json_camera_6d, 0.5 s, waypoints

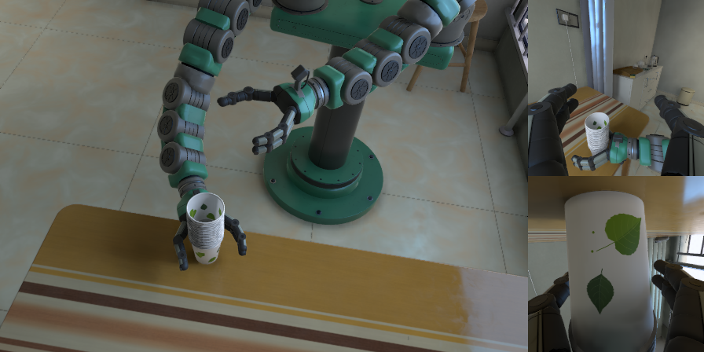R -103 161 1006, 34 82 -46, 93 -23 28, 107, tips 0 -64 146, 12 60 147, -12 60 147. L -39 -99 903, -85 39 -35, -52 -68 51, 110, tips 0 64 146, 12 -62 147, -12 -62 147. Camera 955, 8 -63 -77
{"right": {"position": [-0.103, 0.161, 1.006], "rotation": [-0.124, 0.523, 0.844, 0.933, -0.229, 0.279], "gripper": 0.107, "thumb": [0.000, -0.064, 0.146], "index": [0.012, 0.060, 0.147], "middle": [-0.012, 0.060, 0.147]}, "left": {"position": [-0.039, -0.099, 0.903], "rotation": [0.041, -0.620, -0.783, -0.522, -0.681, 0.513], "gripper": 0.110, "thumb": [0.000, 0.064, 0.146], "index": [0.012, -0.062, 0.147], "middle": [-0.012, -0.062, 0.147]}}

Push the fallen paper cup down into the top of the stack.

{"right": {"position": [-0.105, 0.156, 1.009], "rotation": [-0.124, 0.523, 0.844, 0.933, -0.229, 0.278], "gripper": 0.106, "thumb": [0.000, -0.062, 0.146], "index": [0.012, 0.061, 0.147], "middle": [-0.012, 0.060, 0.147]}, "left": {"position": [-0.039, -0.099, 0.903], "rotation": [0.041, -0.621, -0.783, -0.522, -0.681, 0.513], "gripper": 0.110, "thumb": [0.000, 0.064, 0.146], "index": [0.012, -0.062, 0.147], "middle": [-0.012, -0.062, 0.147]}}
